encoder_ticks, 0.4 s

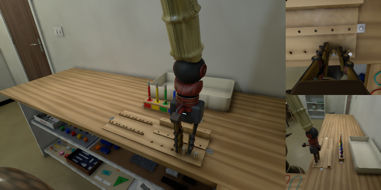R joints 21 30 38 90 1 21 -11, 528 -194 29, 1 0 -100, -19 -98 0, 22. Torso joints 293. Base. Camera 100 -235 436, 83 35 -44, 36 -93 -7
2293,2387,2486,3069,2054,2291,1922,22,293,0,0,2048

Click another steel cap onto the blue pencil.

2293,2389,2488,3069,2054,2286,1921,22,293,0,0,2048
